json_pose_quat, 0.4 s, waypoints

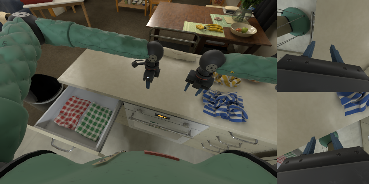R 488 -296 1074, 0 0 -100, -54 -84 0, 50. L 548 -67 1074, 0 0 -100, 94 -34 0, 50. Base. Head 0 55. Camera 129 -3 1583, 57 0 -82, 0 -100 0
{"right": {"position": [0.488, -0.296, 1.074], "rotation": [0.002, -0.960, 0.280, -0.001], "gripper": 0.050}, "left": {"position": [0.548, -0.067, 1.074], "rotation": [0.001, -0.818, -0.575, -0.002], "gripper": 0.050}, "base": [0.000, 0.000, 0.000], "head": [-0.002, 0.958]}

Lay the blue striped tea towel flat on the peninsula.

{"right": {"position": [0.454, -0.422, 1.060], "rotation": [-0.002, -0.875, 0.484, -0.001]}, "left": {"position": [0.517, -0.186, 1.060], "rotation": [0.000, -0.818, -0.576, -0.001]}}
